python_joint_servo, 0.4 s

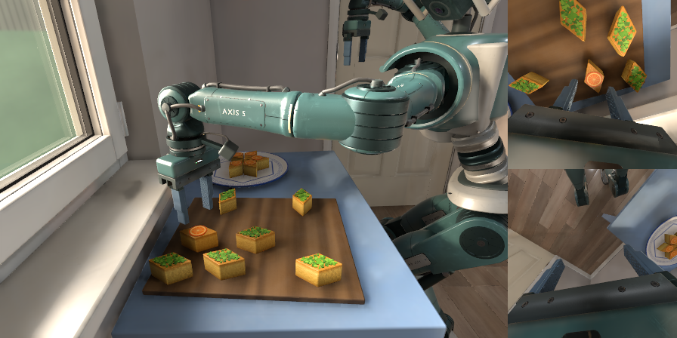R joints 134 34 -96 108 -49 97 -106, 336 -105 1068, 0 0 -100, 0 100 0, 110. L joints 82 97 -80 80 90 -93 -13, 316 644 855, 0 1 -100, -6 100 1, 54. Torso joints 267. Base. Camera -118 964 1163, 60 -69 -40, -77 -64 -5
right.servo_j([2.347, 0.597, -1.680, 1.889, -0.858, 1.687, -1.841])
right.gripper.move(0.110)
left.servo_j([1.436, 1.691, -1.389, 1.403, 1.574, -1.615, -0.230])
left.gripper.move(0.054)
torso.move(0.267)
base.move(0.000, 0.000, 0.000)

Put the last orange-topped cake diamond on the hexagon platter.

left.servo_j([1.434, 1.695, -1.387, 1.390, 1.575, -1.614, -0.248])
